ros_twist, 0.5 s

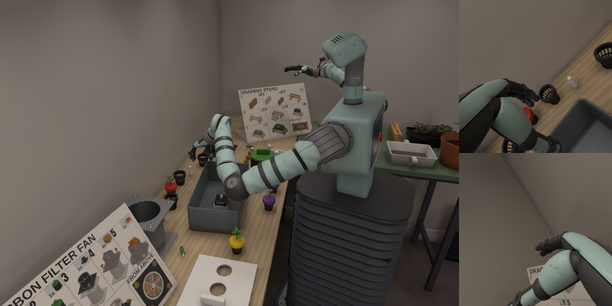R 443 -480 388, 62 77 -15, 78 -62 5, 81, tips 13 -10 103, 18 89 104, 3 90 105. L 565 176 152, 0 -6 -100, -98 -21 1, 63, tips 13 -1 105, 20 -77 106, 6 -77 105. Base. Camera -148 1176 829, 44 -76 -47, -87 -50 -1

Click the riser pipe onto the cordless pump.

right_twist: {linear: {x: 0.000, y: -0.001, z: 0.000}, angular: {x: 0.00, y: 0.00, z: 0.00}}
right_gripper: {position: 0.081}
right_thumb: {thumb_x: 0.000, thumb_y: 0.000, thumb_z: 0.000}
right_index: {index_x: 0.000, index_y: 0.000, index_z: 0.000}
right_middle: {middle_x: 0.000, middle_y: 0.000, middle_z: 0.000}
left_twist: {linear: {x: 0.176, y: -0.082, z: -0.051}, angular: {x: -0.10, y: -0.01, z: -0.16}}
left_gripper: {position: 0.063}
left_thumb: {thumb_x: 0.000, thumb_y: 0.000, thumb_z: 0.000}
left_index: {index_x: 0.000, index_y: 0.000, index_z: 0.000}
left_middle: {middle_x: 0.000, middle_y: 0.000, middle_z: 0.000}
cmd_vel: {linear: {x: 0.000, y: 0.000}, angular: {z: 0.000}}
